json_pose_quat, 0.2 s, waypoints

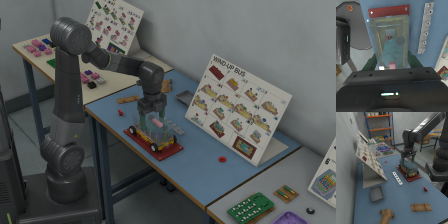R 416 146 890, 0 0 -100, 90 44 0, 79. Base. Camera 130 -1336 1980, 19 80 -57, 97 -23 0
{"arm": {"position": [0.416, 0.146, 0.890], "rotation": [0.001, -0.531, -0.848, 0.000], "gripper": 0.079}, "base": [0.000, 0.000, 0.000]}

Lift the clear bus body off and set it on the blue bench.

{"arm": {"position": [0.417, 0.145, 0.914], "gripper": 0.069}}
